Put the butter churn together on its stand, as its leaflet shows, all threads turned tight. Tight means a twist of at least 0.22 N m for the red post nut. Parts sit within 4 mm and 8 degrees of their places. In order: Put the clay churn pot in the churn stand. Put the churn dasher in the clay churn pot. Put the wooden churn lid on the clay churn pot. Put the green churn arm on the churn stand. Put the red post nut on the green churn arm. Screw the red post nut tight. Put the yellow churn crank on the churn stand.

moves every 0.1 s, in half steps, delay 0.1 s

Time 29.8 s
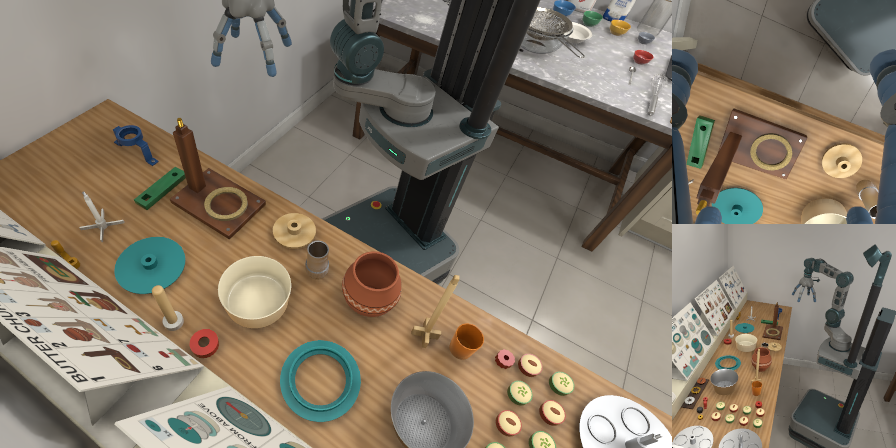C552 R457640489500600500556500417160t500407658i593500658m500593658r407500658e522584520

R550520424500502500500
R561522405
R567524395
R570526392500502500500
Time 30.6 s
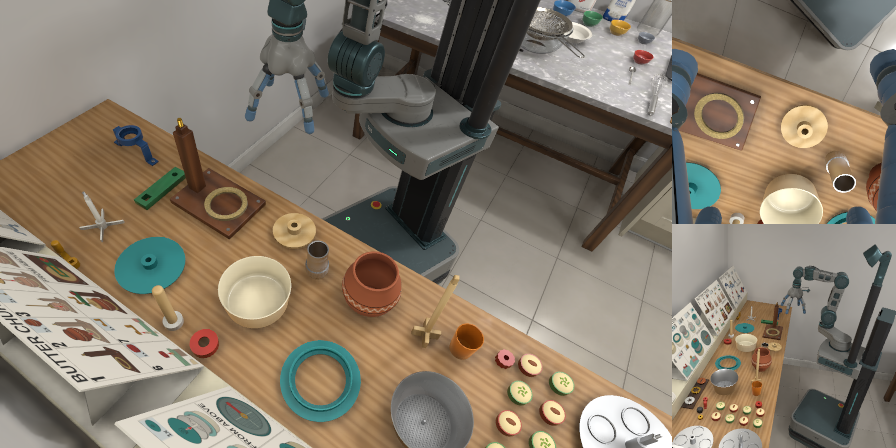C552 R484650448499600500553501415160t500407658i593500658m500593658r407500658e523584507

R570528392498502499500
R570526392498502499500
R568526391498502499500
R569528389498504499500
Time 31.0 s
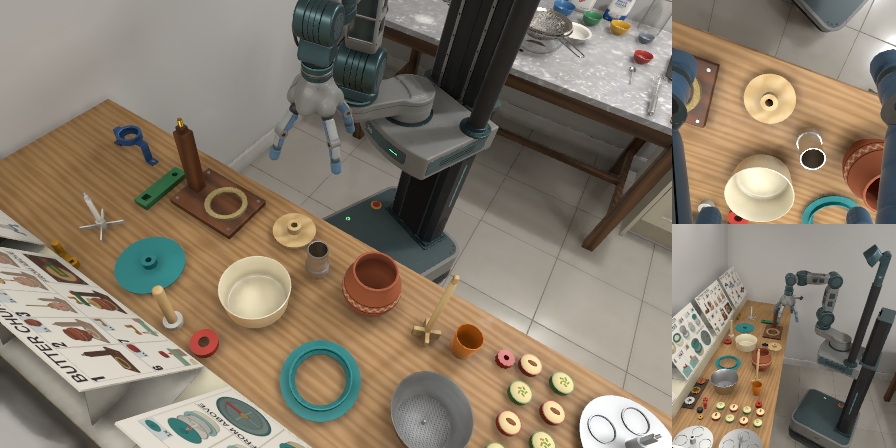C552 R497655428499600500552501415160t500407658i593500658m500593658r407500658e522584495

R569528389
R568528391498502499500
R568530391498502499500
R568536393
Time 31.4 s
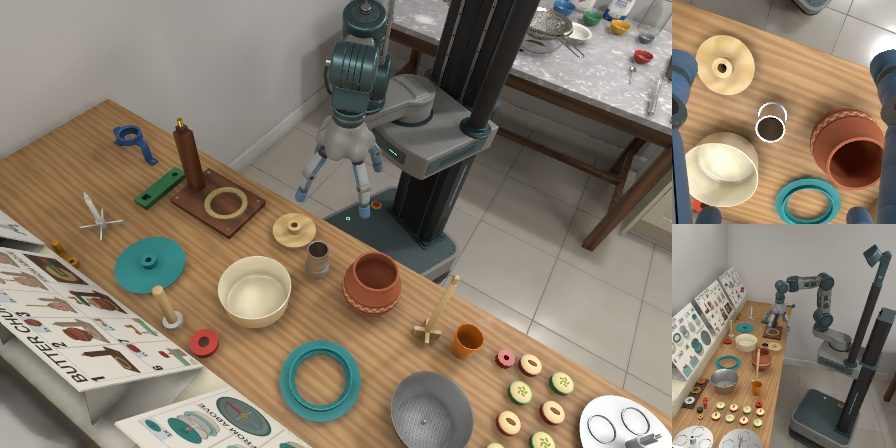C552 R514662402500600501550501413160t500407658i593500658m500593658r407500658e525586469

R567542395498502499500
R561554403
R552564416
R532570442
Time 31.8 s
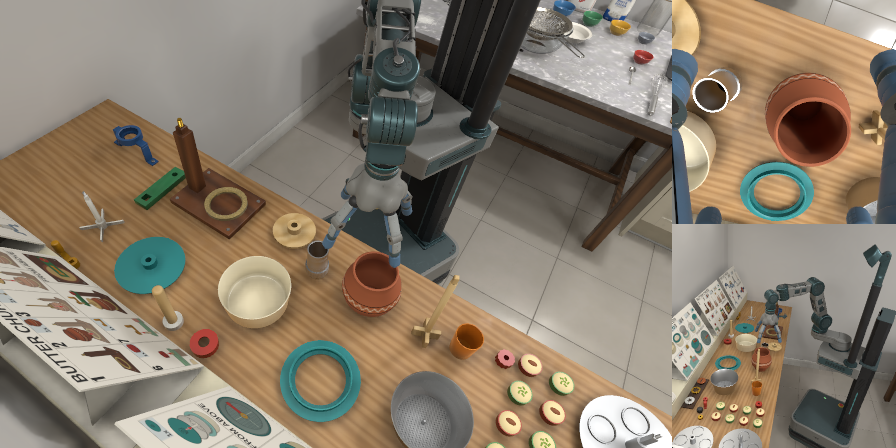C552 R528672381500600501549501413160t500407658i593500658m500593658r407500658e531592448

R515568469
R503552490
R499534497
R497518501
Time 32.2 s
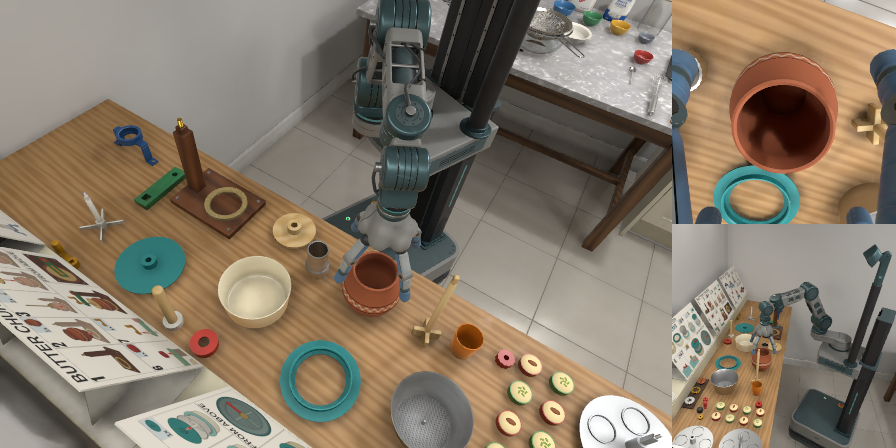C552 R532684375500600501549500413160t500407658i593500658m500593658r407500658e532596442

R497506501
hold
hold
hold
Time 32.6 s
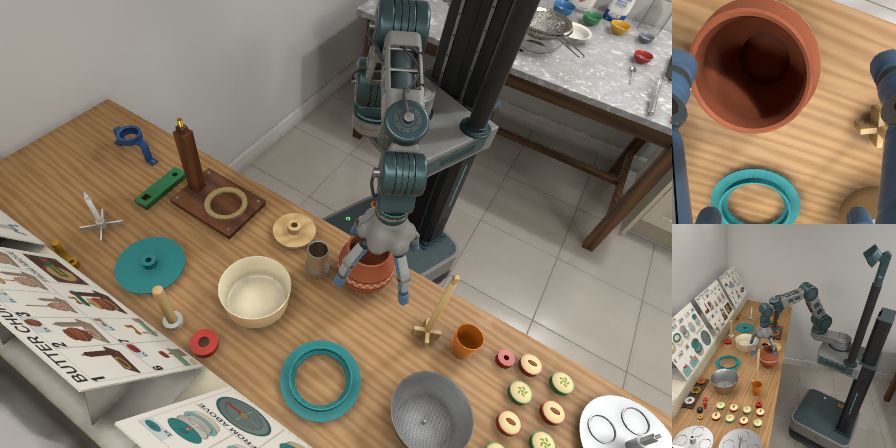C552 R531686375500600500549500413160t500407658i593500658m500593658r407500658e532596442

hold
R497500516
R494500535
R488500556
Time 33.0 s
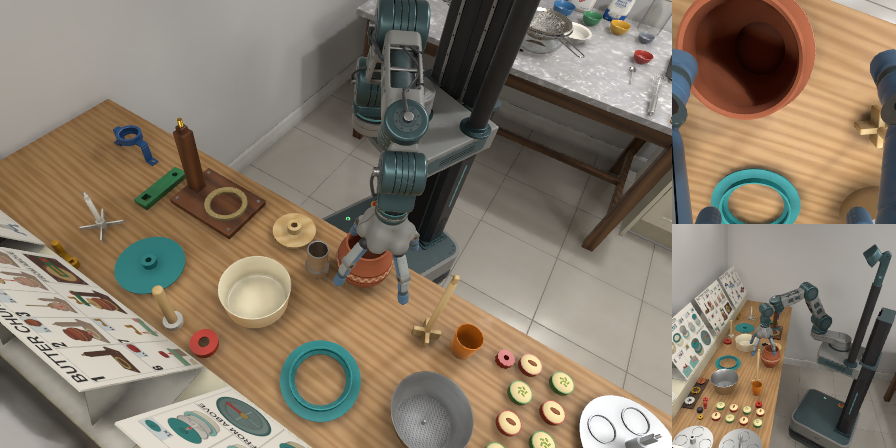C552 R531686376500600500549500413160t500407658i593500658m500593658r407500658e532595443

R487500567
R488500556
R492500539
R498500519
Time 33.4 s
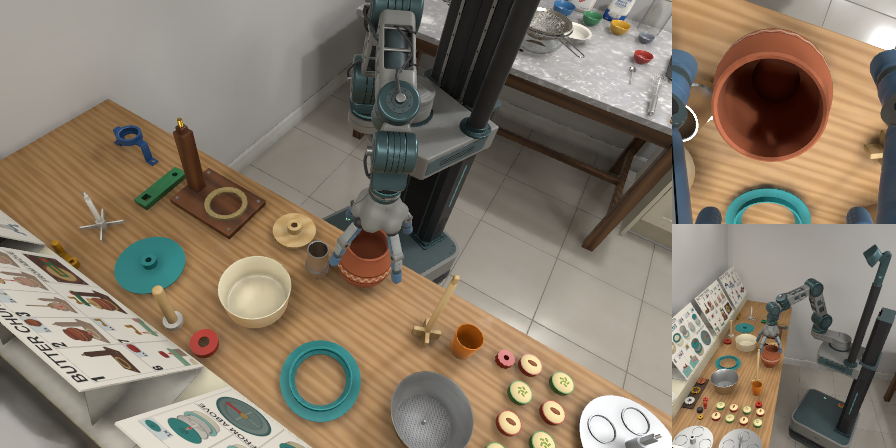C552 R529686389500600499549499413160t500407658i593500658m500593658r407500658e529590455

hold
hold
hold
R500488500
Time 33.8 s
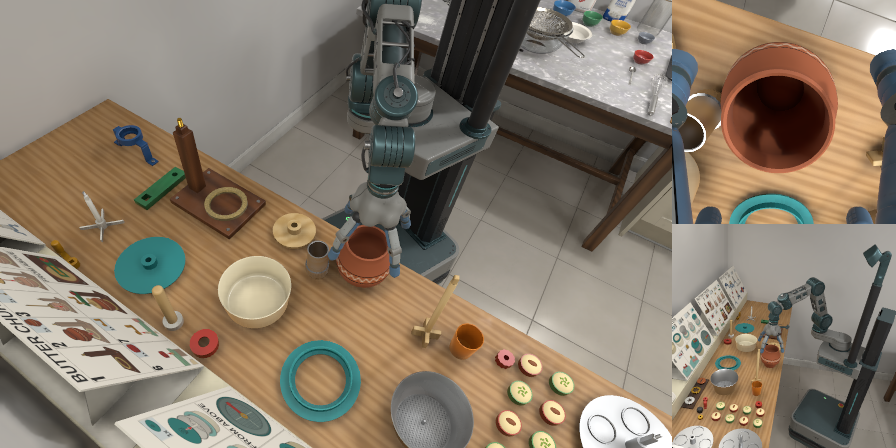C552 R528686390500600500549500413160t500407658i593500658m500593658r407500658e529590456

R499478502500496500500
R497488510500482500500
R497514516500472500500
R497548514500476500500
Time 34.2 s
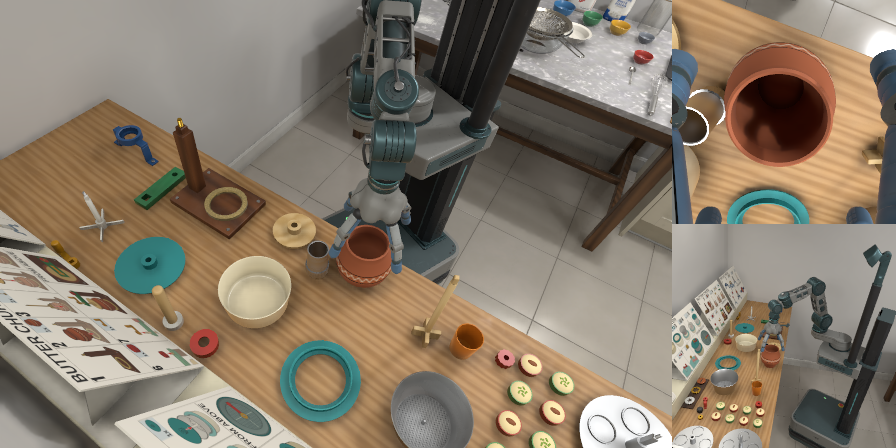C552 R528684392500600500556500417160t500407658i593500658m500593658r407500658e529589458

R500574509500488500500t500502500i498500500m500498500r502500500
R501586503500496500500t500506502i491500503m500491503r509500503
R500582500t500504500i496500500m500496500r504500500
R500568500t500504499i496500499m500496499r504500499
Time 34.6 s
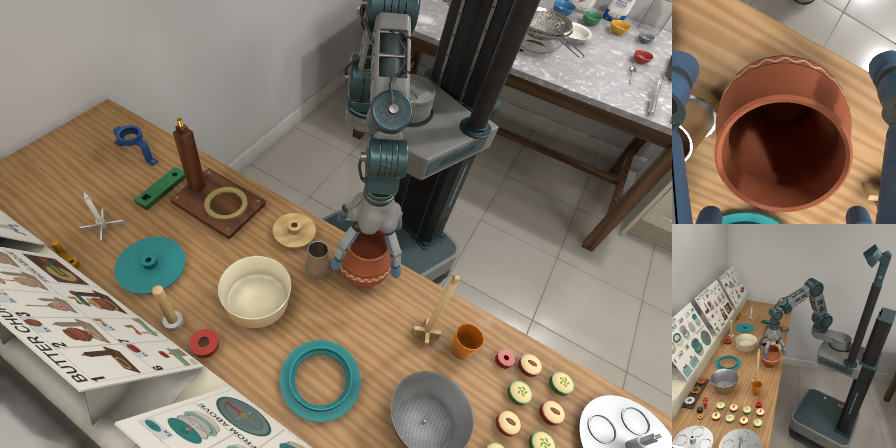C552 R528697393500600500563500422160t500409658i591500658m500591658r409500658e528592453

R499554502e493522477
R499536502t500504499i497500499m500497499r503500499
R499522502t500510500i491500500m500491500r509500500
R500510500t500513500i488500500m500488500r512500500
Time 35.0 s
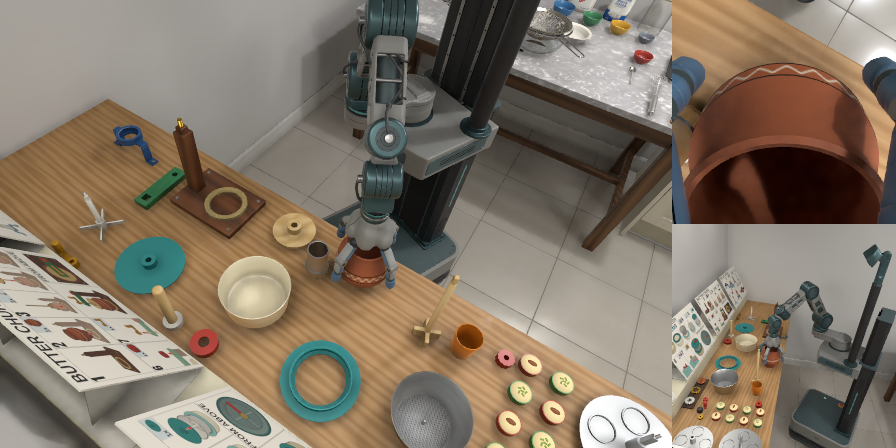C552 R528710393500600500563500422152t500415657i586500657m500586657r414500657e528597447

R500504500t500513500i488500500m500488500r512500500
Rt500505500i491500500m500491500r509500500
Rt500499501i501500500m500501500r499500500
Rt500510501i486500501m500486501r513500501
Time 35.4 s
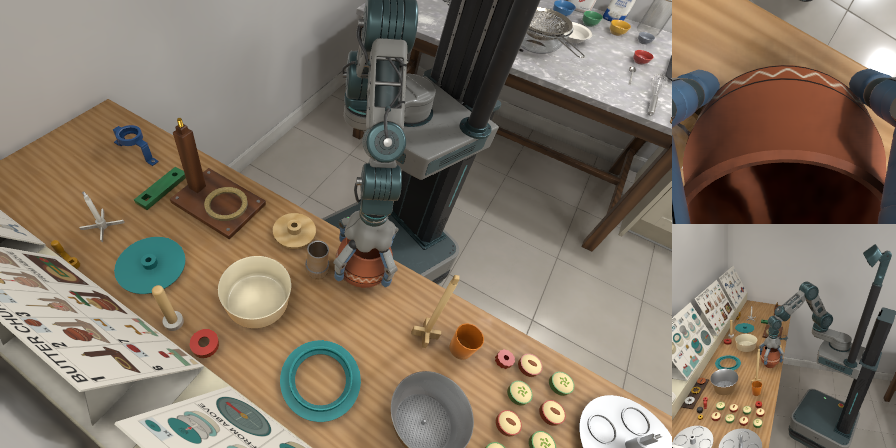C552 R528711393500600500563500422133t500424657i576500657m500576657r424500657e528597447

Rt500521501i472500501m500472501r528500501
Rt500529499i459500498m500460498r540500498
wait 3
R500484500
R500466500
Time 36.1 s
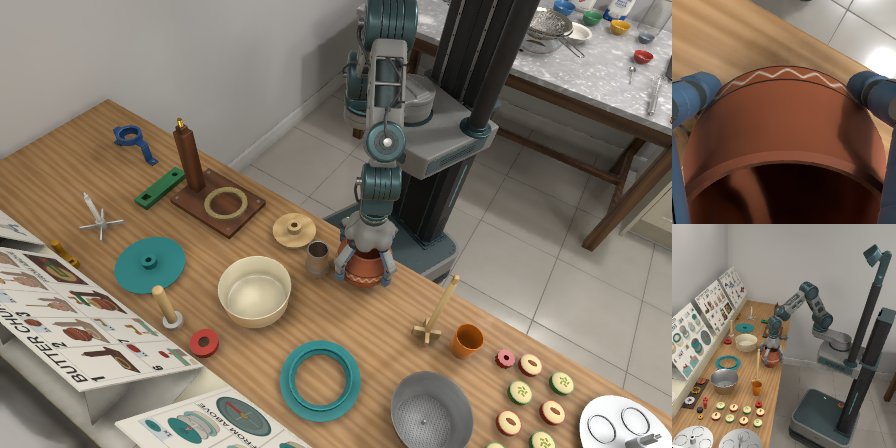C552 R528711393500600500563500422128t500427657i574500658m500574658r427500658e527597447

R500436500
R500406500
R500384500
R500374500
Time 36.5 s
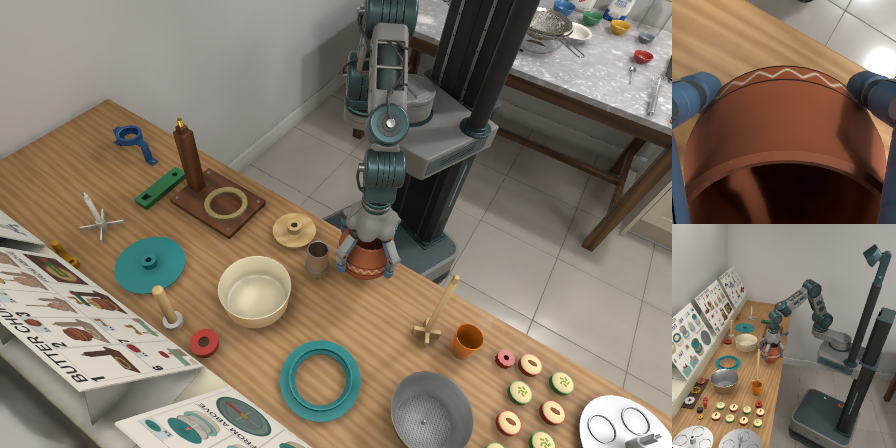C552 R528696393500600500563500422128t500427657i574500658m500574658r427500658e528591456

R491372505
R477376511
R448396528502504501500
R419422543502506501500
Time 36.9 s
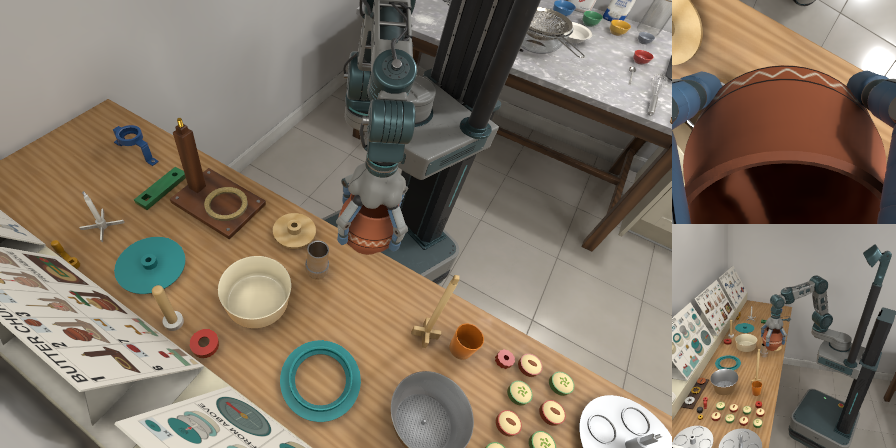C552 R525670395500600499563500422128t500427657i574500658m500574658r427500658e527586467

R399456553500508500500
R390482558500510500500
R388496561500512500500
R388498561500514500500
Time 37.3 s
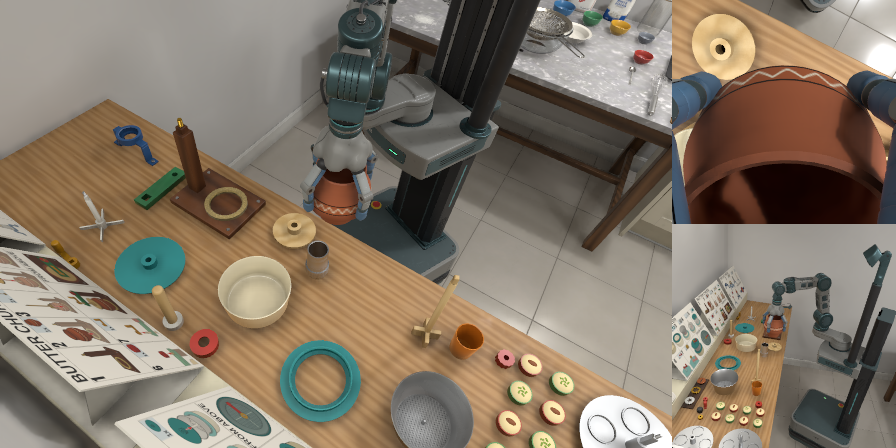C552 R506662405500600500559500419128t500427657i574500658m500574658r427500658e522585474

R388498561502514501500
R388500561502514501500
R389500559500514500500
R388498561499514502500
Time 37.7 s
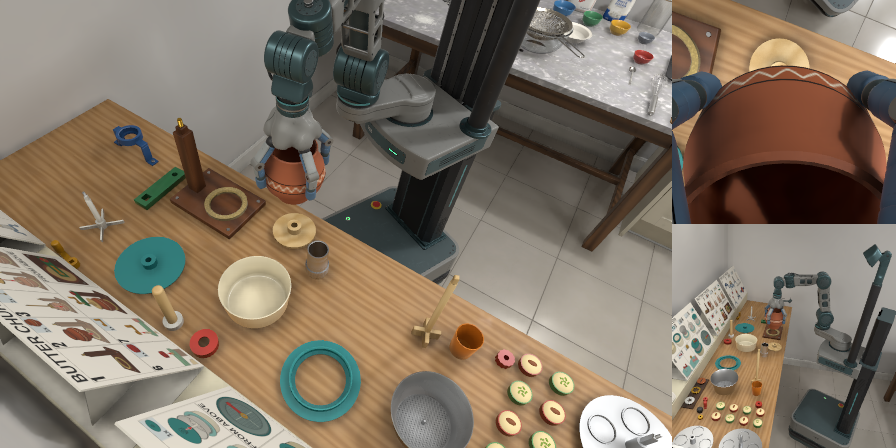C552 R479663419501600500549500413128t500427657i574500658m500574658r427500658e512586482

R388498561499512502500
R389500559500512500500
R390512558502512501500
R395530556501510503500
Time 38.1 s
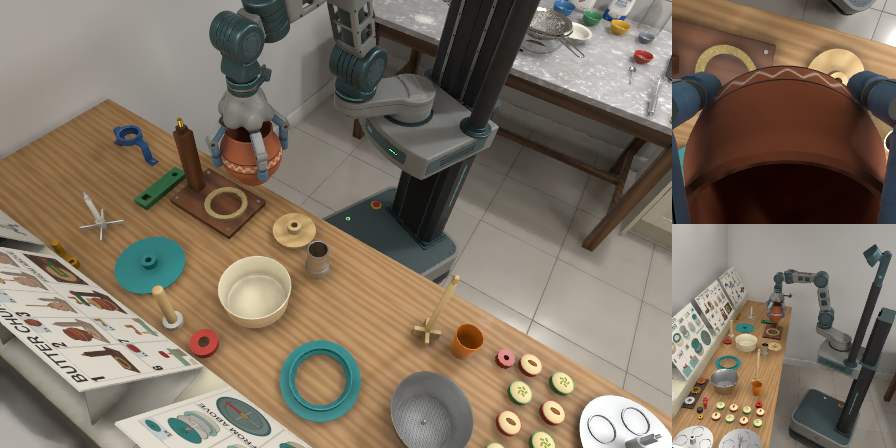C552 R455664432501600500541499409128t500427657i574500658m500574658r427500658e502589484

R416560544499506502500
R440588531499504502500
R468606516
R488608506
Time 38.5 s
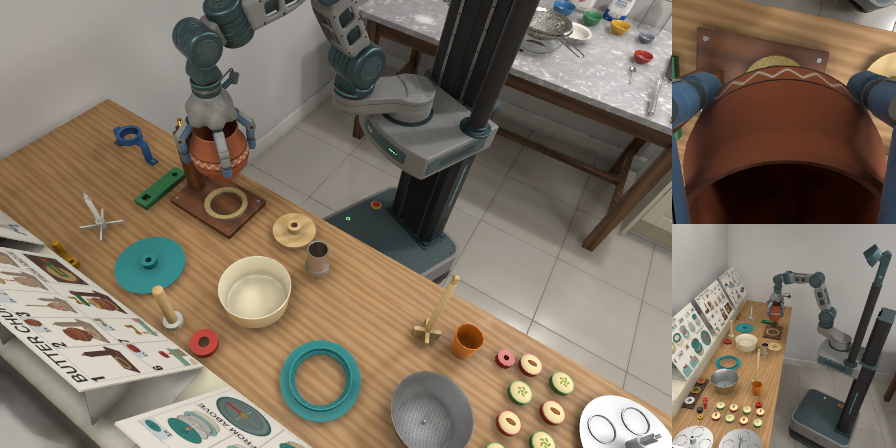C552 R438679441501600500537500407128t500427657i574500658m500574658r427500658e492594483

R502594501
R504574500
R504550497
R503530499
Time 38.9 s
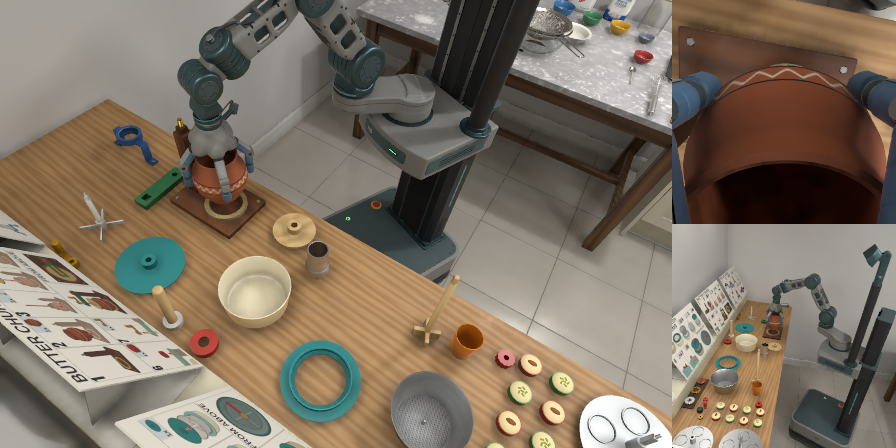C552 R438698441500600500537500407128t500427657i574500658m500574658r427500658e487598479

R503512499
hold
hold
hold
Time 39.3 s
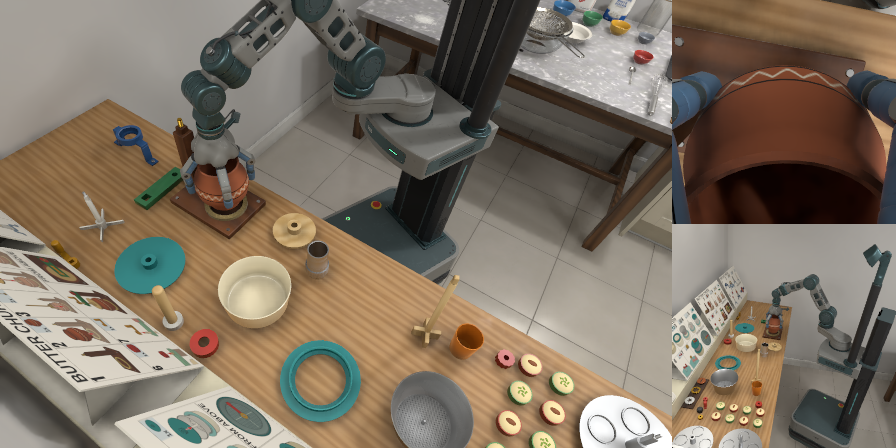C552 R438701441500600500537500407128t500427657i574500658m500574658r427500658e487599479

hold
R500498500
R501502498
R503506499
R503506499
R500506500
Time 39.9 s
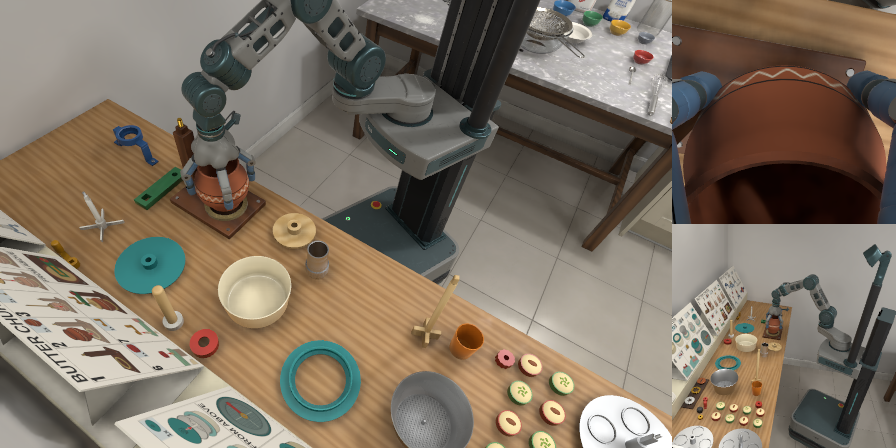C552 R438702441500600500537500407128t500427657i574500658m500574658r427500658e486599478

R500506500m501461498
R500508500
R502508501
R502508501
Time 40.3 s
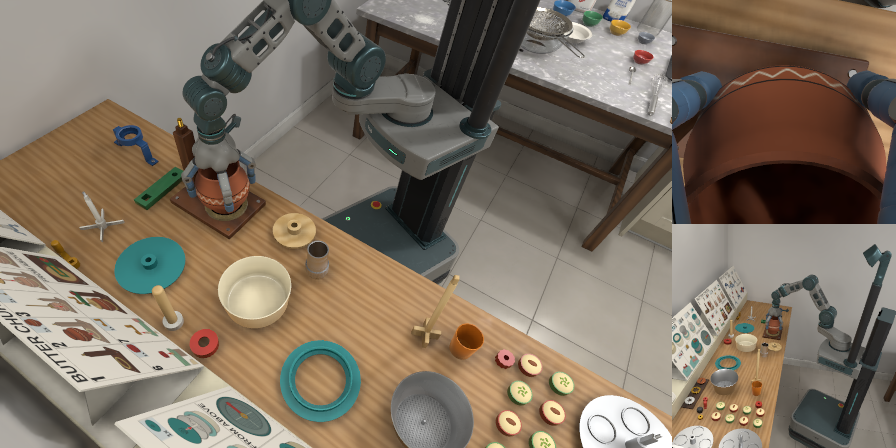C552 R438705440500600500537500407128t500427657i574500658m500574658r427500658e485600478

R500506500
R500504500
Rm501461498
Rm501461498
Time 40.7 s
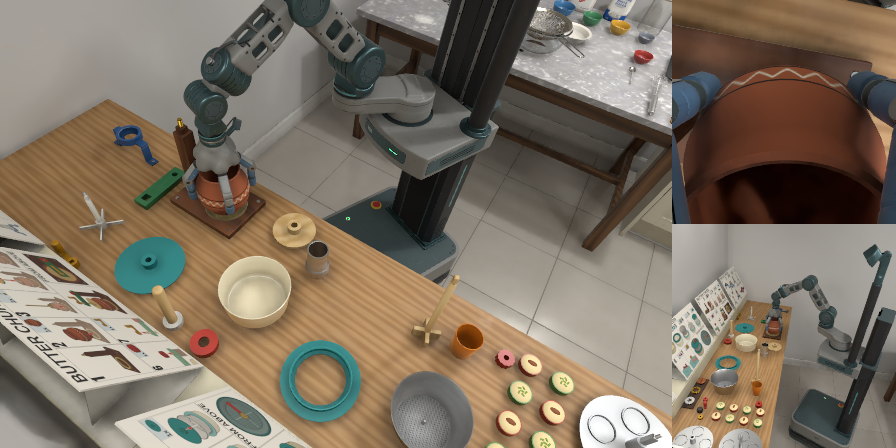C552 R438706440500600500537500407128t500427657i574500658m500574658r427500658e485600477

Rm501461498
Rm501461498
R500496500m501461498
Rm501461498
Rm501461498
Rm501461498
R500500500t500516501i476500501m501476501r523500501
Rt500503500i496500500m500496500r504500500
Rt500498500i502500500m500502500r498500500
Rt500496500i504500500m500504500r496500500
Rt500492500i507500500m500508500r492500500
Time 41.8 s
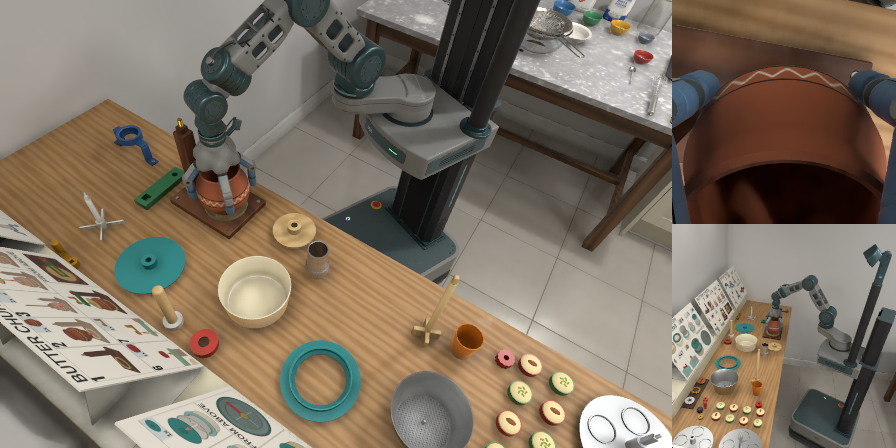C552 R438706440500600500537500407131t500425657i576500657m500575657r425500658e485600477

Rt500492500i508500500m500508500r492500500
Rt500495500i504500500m500504500r495500500
Rt500499500
R500494500t500496500i504500500m500504500r495500500
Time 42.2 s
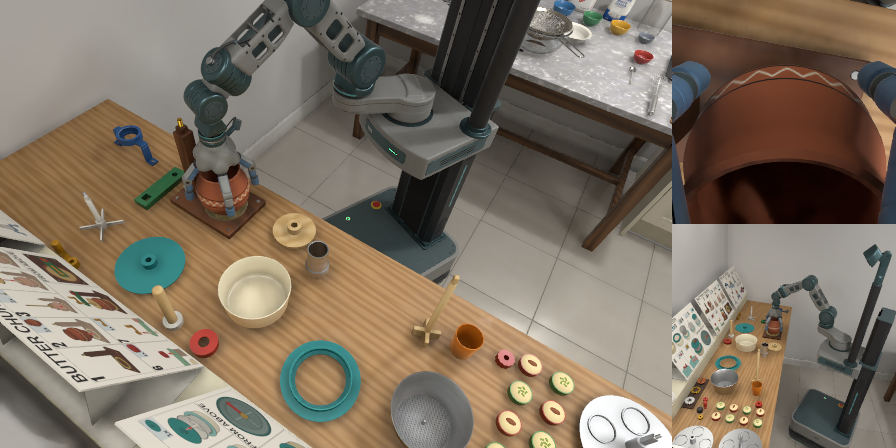C552 R438706440500600500537500407148t500417657i583500657m500583658r417500658e485600477

R500482500
R500460500
R500428500
R505402498t500511500i490500500m500490500r510500500
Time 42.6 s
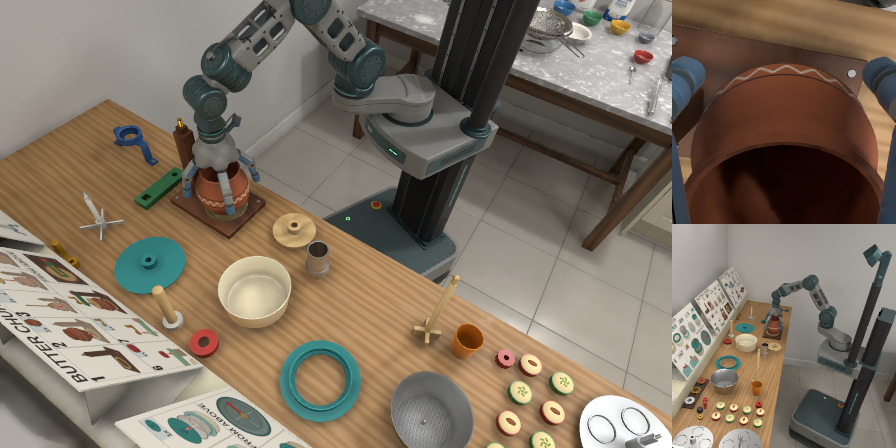C552 R438702440500600500537500407155t500413657i587500657m500587657r413500658e486599478

R513384491t500513500i488500500m500488500r512500500
R531386477t500512500i488500500m500488500r511500500
R560404458t500512500i489500500m500489500r510500500
R584426441t500513500i489500500m500489500r511500500
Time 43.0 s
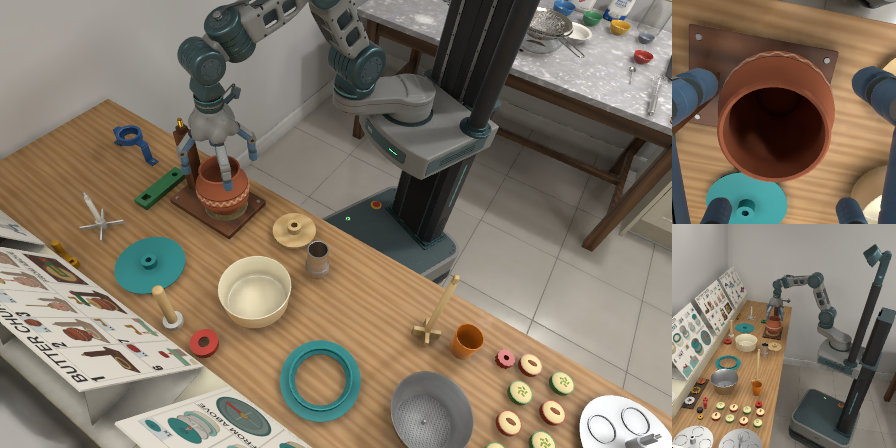C552 R443677437499600499537500407131t500426657i576500658m500576658r424500658e498591482

R598448430t500512500i488500500m500489500r511500500
R602464427t500512500i489500500m500489500r510500500
R606470427501498498500t500512500i489500500m500489500r511500500
R606470427t500512500i488500500m500489500r511500500
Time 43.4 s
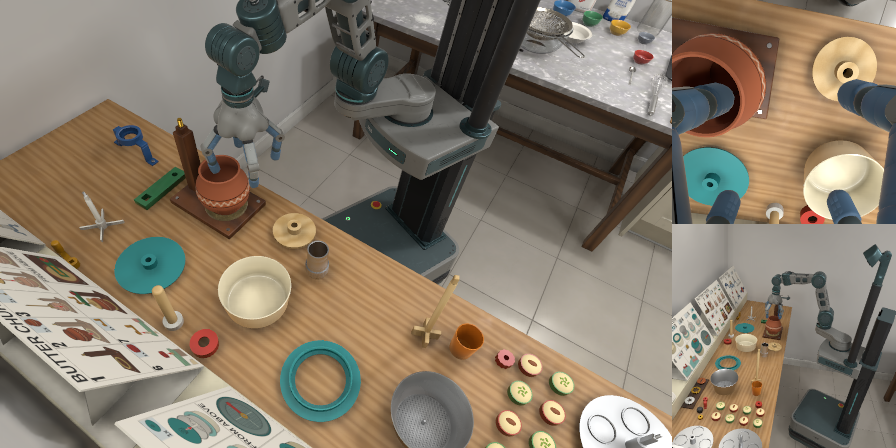C552 R463666423499600500537500407103t500441657i563500658m500563658r436500658e509587478

R607470425t500512500i488500500m500489500r511500500
R606470425501498498500t500512500i488500500m500488500r511500500
R605470426t500512500i488500500m500488500r512500500
R604472428t500512500i488500500m500488500r512500500
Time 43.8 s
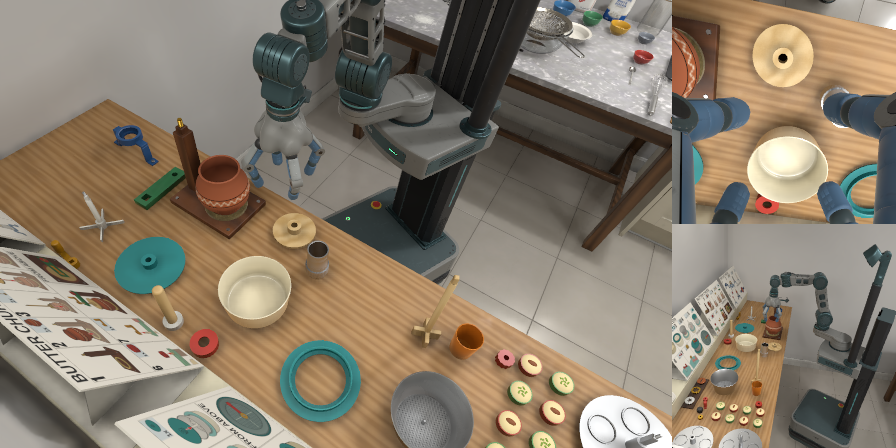C552 R486660407500600500538500408075t500456658i549500658m500550658r448500658e517587471

R605472426498498499500t500510500i487500500m500487500r513500500
R605472426t500505500i487500500m500487500r513500500
R605470426500498500500t500502499i496500499m500496499r505500499
R604470428t500510497i487500496m500487496r513500496
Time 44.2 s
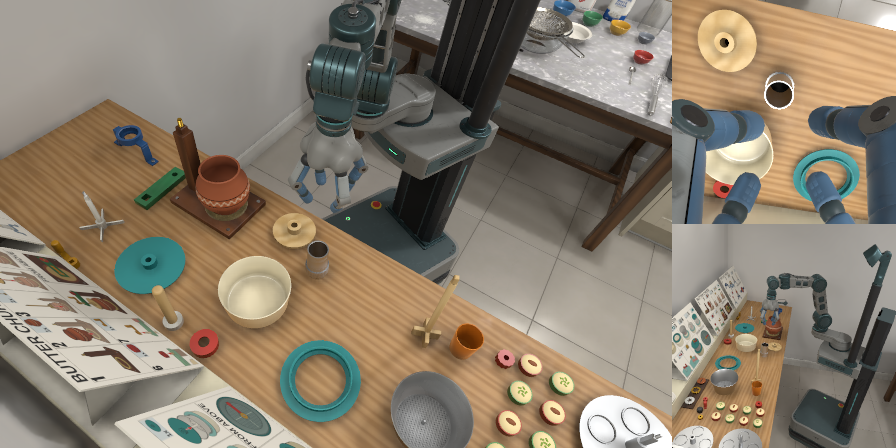C552 R509654392500600500539500408049t500467657i535500658m500536658r463500658e526588460

R605472426500498500500t500501500i497500499m500497499r504500499
R605472426t500507498i487500496m500487496r513500496e539524430
R605472426498498499500t500496502i502500502m500502502r499500502e541530424
R604474428500498500500i503500502
